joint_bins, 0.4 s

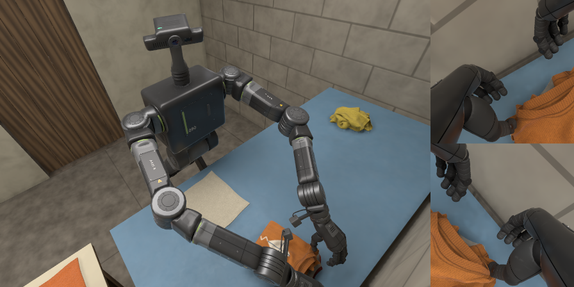R joints 81 18 -95 43 96 -38 1, 692 -114 887, -2 14 -99, 92 39 3, 39, tips 15 20 124, 21 74 126, 4 74 125, -13 75 122, -27 76 109. L joints 76 10 -86 55 50 -52 59, 667 14 888, 3 -14 -99, -100 2 -3, 40, tips 15 -20 124, 21 -74 125, 4 -74 125, -12 -74 122, -28 -76 109. Torso joints 323. Base. Camera 716 -393 1712, -59 42 -69, 65 76 -9

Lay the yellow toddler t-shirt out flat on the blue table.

118 136 135 139 120 166 125 105 128 128 128 128 128 128 128 128 128 128 128 128 128 128 128 120 135 123 142 73 147 167 107 128 128 128 128 128 128 128 128 128 128 128 128 128 128 128 128 128 128 128
